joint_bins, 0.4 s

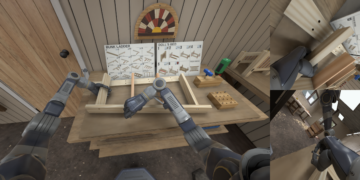R joints 23 42 -48 85 98 -98 -82, 391 13 914, -9 47 -88, -56 70 44, 0, tips 18 36 106, 19 53 108, 7 44 67, -10 41 59, -22 40 54. L joints 27 66 -52 33 95 -86 75, 641 144 891, -6 -100 -8, -20 -6 98, 4, tips 17 -45 116, 19 -71 123, 4 -57 123, -12 -61 118, -28 -75 108. Torso joints 530. Base. Head -4 45. Camera 117 -5 1394, 70 -5 -71, -7 -100 0

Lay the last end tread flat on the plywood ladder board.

173 100 148 138 141 111 143 1 128 128 128 128 128 128 128 128 127 128 128 127 128 128 127 128 128 128 128 128 128 128 0 128 128 128 128 128 128 128 128 128 128 128 128 128 128 128 128 128 128 128 128 128
